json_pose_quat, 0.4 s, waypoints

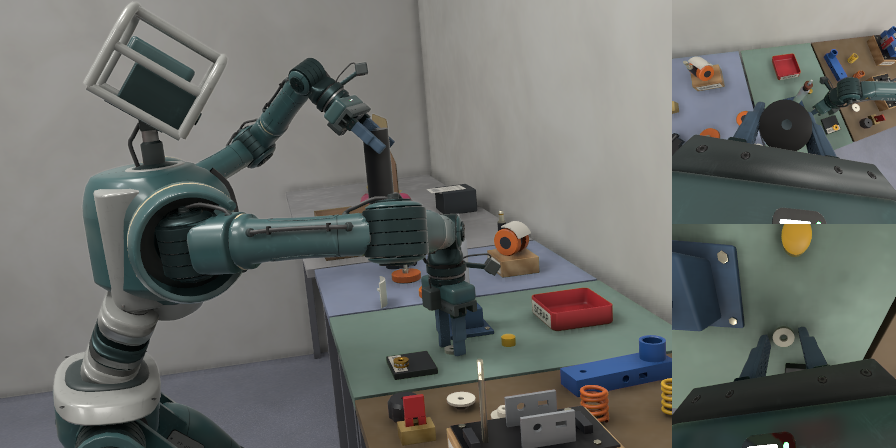R 486 -166 15, 0 1 -100, 10 -99 -1, 40. L 483 85 357, 56 -44 -70, -62 -79 1, 52. Base. Camera -45 -1345 539, 27 94 -21, 95 -30 -11
{"right": {"position": [0.486, -0.166, 0.015], "rotation": [0.005, -0.999, -0.051, -0.001], "gripper": 0.040}, "left": {"position": [0.483, 0.085, 0.357], "rotation": [0.128, 0.873, -0.300, 0.363], "gripper": 0.052}, "base": [0.000, 0.000, 0.000]}

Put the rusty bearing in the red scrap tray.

{"right": {"position": [0.500, -0.149, 0.171], "rotation": [-0.002, -0.995, -0.008, -0.103]}, "left": {"position": [0.482, 0.085, 0.360], "gripper": 0.042}}
